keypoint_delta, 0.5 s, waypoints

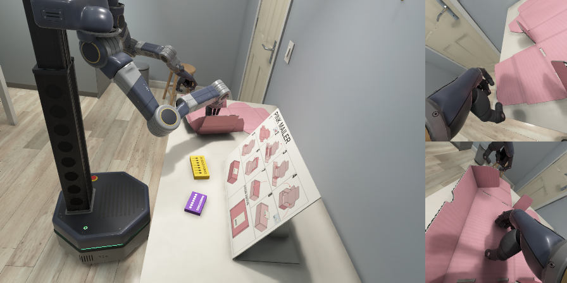R 74 643 1115, 1 100 -1, -4 1 100, 70, tips 15 7 124, 21 93 125, 5 89 124, -12 94 122, -27 94 108. L -57 629 1371, 0 100 -1, -84 0 -54, 29, tips 16 -16 107, 16 -77 107, 6 -43 74, -10 -40 66, -22 -39 60. Base. Camera 660, 8 56 82, 99 -15 0

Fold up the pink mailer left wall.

R500514498499498490499502501t500496500i500499501m500504501r500501500l500502500 L482531515510498490482500506t502500500i500500500m500500500r500500500l501500499 B500500500
